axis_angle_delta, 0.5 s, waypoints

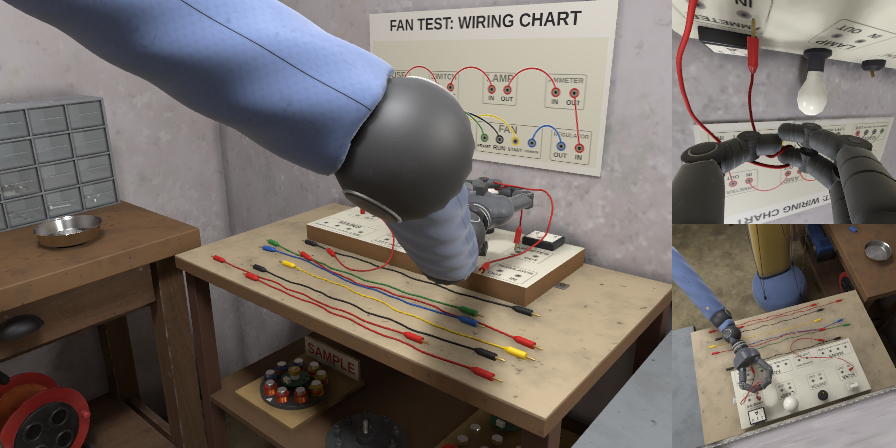R 1010 -468 168, 99 17 2, -17 99 0, 0, tips 0 -14 159, 15 2 160, -15 3 160. Base. Camera -93 -909 496, 75 58 -32, 60 -80 -4

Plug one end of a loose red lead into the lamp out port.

position: -0.2 -0.4 0.1; rotation: 0.08 0.78 -0.62 0.2; thumb: 0.0 0.0 0.0; index: 0.0 0.1 0.0; middle: 0.0 0.0 0.0
base: 0.0 0.0 0.0
